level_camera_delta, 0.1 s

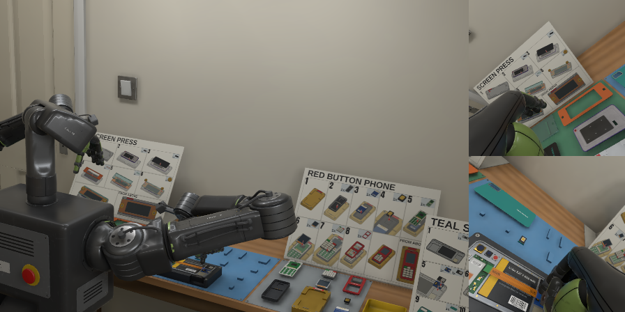R -50 674 1421, 1 100 2, 47 -2 88, 0, tips 22 45 81, 17 48 124, 6 43 74, -10 40 66, -22 38 60. L -431 480 1651, 0 100 0, -41 0 -91, 96, tips 15 12 123, 21 -106 124, 4 -106 125, -13 -107 122, -28 -104 102. Base. Camera 726, 1 25 97, 100 -6 0

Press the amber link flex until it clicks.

R485502505506497497500t500500500i500499500m500500500r500500500l500500500 L500500500500500500500 B500500500
